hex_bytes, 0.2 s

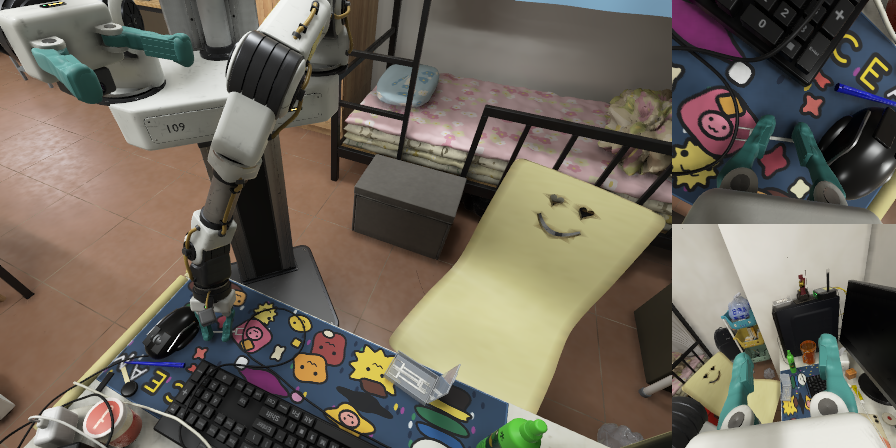R -152 100 266, 88 7 -46, -46 -4 -89, 72. L -229 636 306, -2 90 -44, -100 0 4, 20. Camera 655, 1 72 69, 100 -2 0

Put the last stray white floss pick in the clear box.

8007FF8018008008000007B280D7DB75180D96FB8E
